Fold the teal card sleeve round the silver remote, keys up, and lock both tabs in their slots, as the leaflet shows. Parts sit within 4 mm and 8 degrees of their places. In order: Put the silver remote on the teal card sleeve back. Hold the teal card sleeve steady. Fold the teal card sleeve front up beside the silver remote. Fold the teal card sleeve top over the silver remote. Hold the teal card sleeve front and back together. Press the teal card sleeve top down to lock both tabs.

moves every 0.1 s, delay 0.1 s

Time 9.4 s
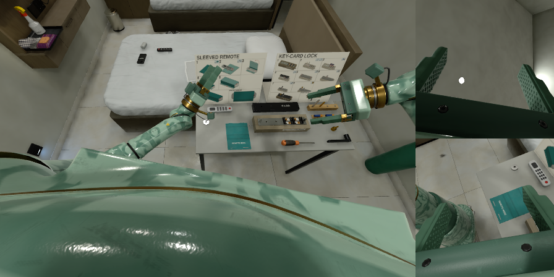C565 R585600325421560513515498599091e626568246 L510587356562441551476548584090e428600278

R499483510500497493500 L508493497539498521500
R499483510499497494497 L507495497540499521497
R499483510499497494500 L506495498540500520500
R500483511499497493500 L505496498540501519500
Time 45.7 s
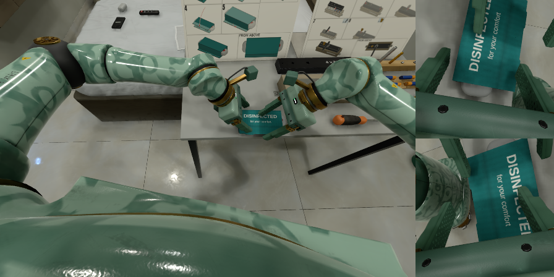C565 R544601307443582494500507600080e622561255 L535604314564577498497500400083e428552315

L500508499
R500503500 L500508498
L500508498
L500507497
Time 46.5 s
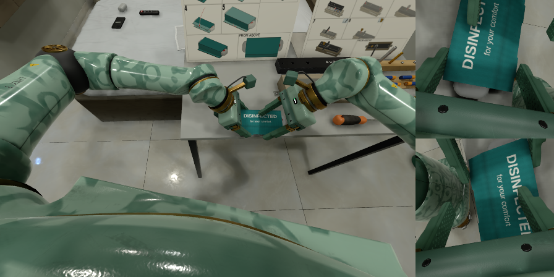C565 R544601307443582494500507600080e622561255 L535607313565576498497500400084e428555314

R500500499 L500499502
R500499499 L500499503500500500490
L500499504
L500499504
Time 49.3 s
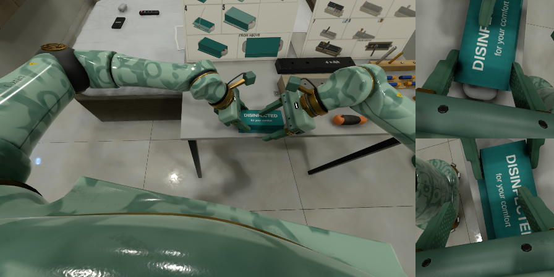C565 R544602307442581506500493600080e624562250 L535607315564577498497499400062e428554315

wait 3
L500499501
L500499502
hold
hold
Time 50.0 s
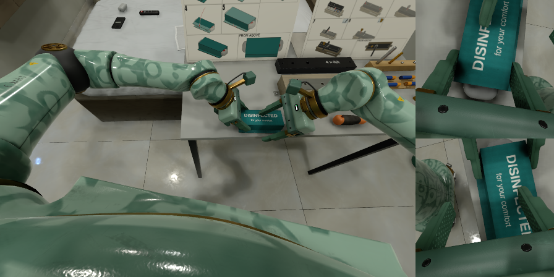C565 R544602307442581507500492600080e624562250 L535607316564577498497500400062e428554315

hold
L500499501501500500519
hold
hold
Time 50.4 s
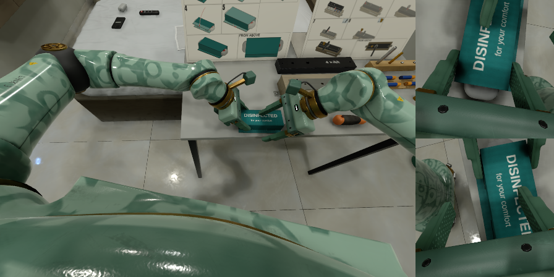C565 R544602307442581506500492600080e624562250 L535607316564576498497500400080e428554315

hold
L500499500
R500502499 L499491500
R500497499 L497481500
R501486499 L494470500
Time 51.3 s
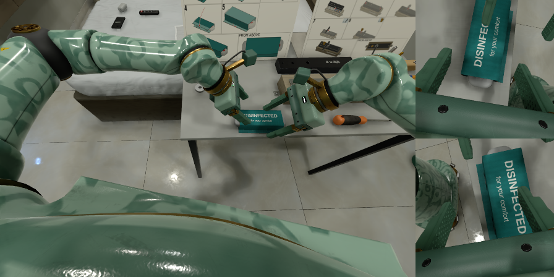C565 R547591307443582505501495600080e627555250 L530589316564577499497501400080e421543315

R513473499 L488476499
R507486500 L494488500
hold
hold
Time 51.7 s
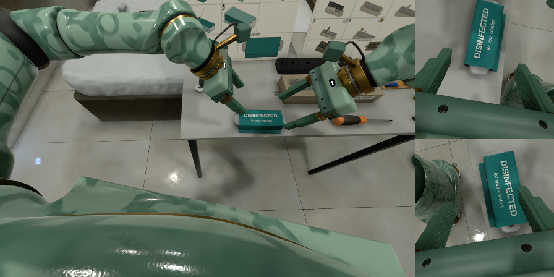C565 R551581306443582505500495600080e628551249 L525580316564576498497500400080e417539315

L500500499
R500500499
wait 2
R500499498 L500501499
hold
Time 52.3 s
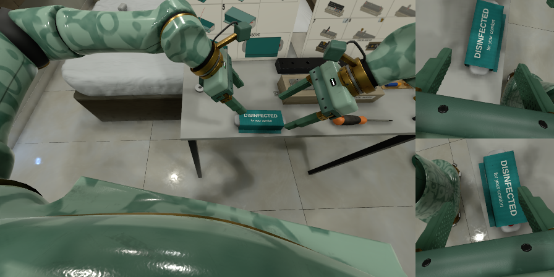C565 R551581306443582504500495600080e629551249 L525580316564577498497500400080e418539315

hold
L499499499
hold
hold
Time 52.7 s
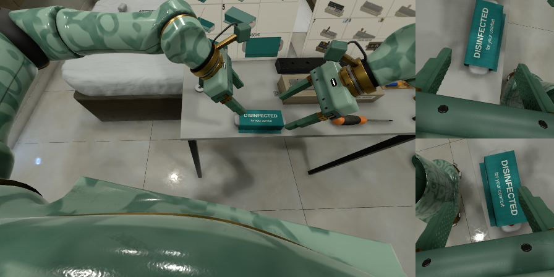C565 R551581306443582505500495600080e629551249 L525580316564577498497500400080e417539315

hold
hold
hold
hold
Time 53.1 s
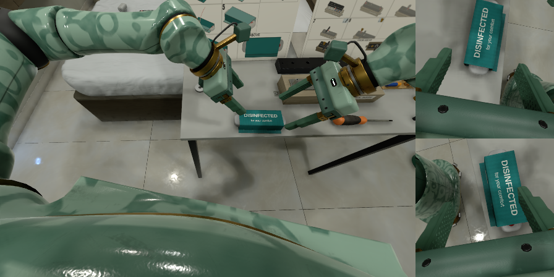C565 R551581306443582504500495600080e629551249 L525580316564577498497500400080e417539315

hold
hold
hold
hold
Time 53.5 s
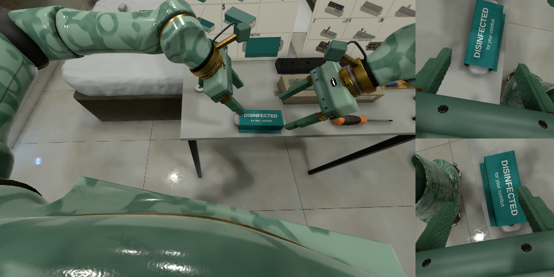C565 R551581306443582504500495600080e629551249 L525580316564577498497500400080e417539315

done
